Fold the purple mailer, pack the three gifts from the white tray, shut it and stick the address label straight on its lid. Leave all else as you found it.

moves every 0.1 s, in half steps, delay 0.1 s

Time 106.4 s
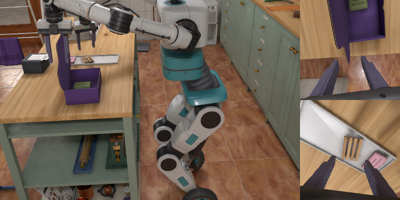C531 R403673701485594531409499458072e466596731 L400638568493600499599507508056e470587536

R491572510
R494554503
R500544500
R500538500
R500522500
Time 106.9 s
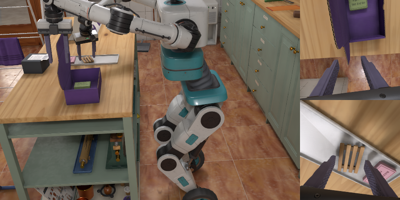C531 R401690703485594531409500458072e464604731 L400638568493600499599507508056e470587536

hold
R500500500
R500500500
hold
hold
R500500500500500500480
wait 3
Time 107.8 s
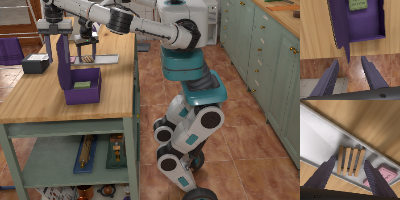C531 R401692703485594531409499458062e463605731 L400638568493600499599507508056e470587536

hold
hold
R500478500500500500494
R500440500
R501414493500498500500e510456498
R505410480500494500500
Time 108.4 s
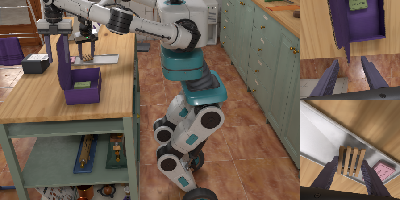C531 R401686703485594531409499457057e464602731 L400638568493600499599507508056e470587536

R506420452501486499500
R509440419501474499500
R513456398500466500500
R514464388500464500500
R513470385500464500500
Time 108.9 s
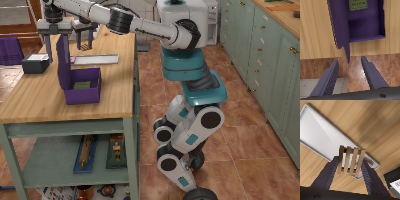C531 R403666686479594527419499441057e464592725 L400638568493600499599507508056e470587536

R515472383500462500500
R516474382499462499500e483480438
R516478382499462499500e484482434
R515490380499462501500e484492431
R515506380499462501500e484502428
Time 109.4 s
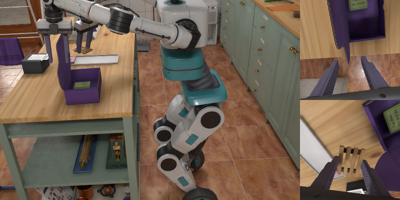C531 R408658653471594519445500416057e459587708 L400638568493600499599507508056e470587536

R515514380500462500500
R515520380497462500500
R516524382499462501500
R516524382499462501500
R516524382499462501500
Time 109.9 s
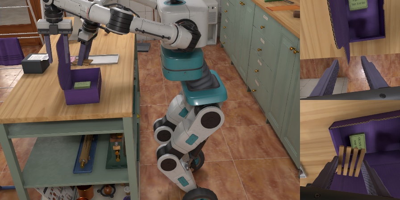C531 R412662620466594507479500402057e455590687 L400638568493600499599507508056e470587536

R517524380499462501500
R513518409499470501500
R505508459
hold
R500500503499500499500
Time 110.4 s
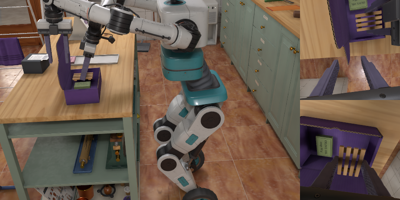C531 R416668594465594498507500400057e456596669 L400638568493600499599507508056e470587536

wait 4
R499500501
hold
hold
hold
R490526499
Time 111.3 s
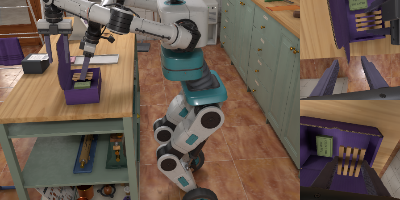C531 R416668595466594497507499400057e456596669 L400638568493600499599507508056e470587536

R480552498
R479562497
R480556498
R487548499
R493540499
